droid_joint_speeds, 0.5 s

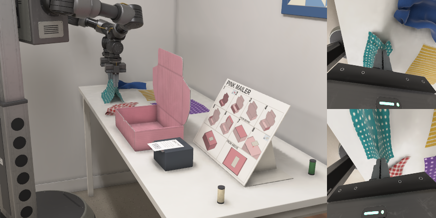R joints 80 2 -113 84 -65 -8 108, 477 -36 879, 0 1 -100, 90 -43 0, 2. L joints 74 14 -98 69 -73 -10 30, 559 139 878, 0 0 -100, 90 -43 0, 2. Torso joints 857. Base. Camera -785 -1880 1412, 63 72 -29, 75 -66 1

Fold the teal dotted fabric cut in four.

[0.13, 0.09, 0.09, 0.21, -0.13, 0.04, 0.38, 1.00, 0.23, -0.17, -0.19, -0.12, 0.03, 0.27, -0.18, 1.00, -0.001, 0.000, 0.000, 0.000]
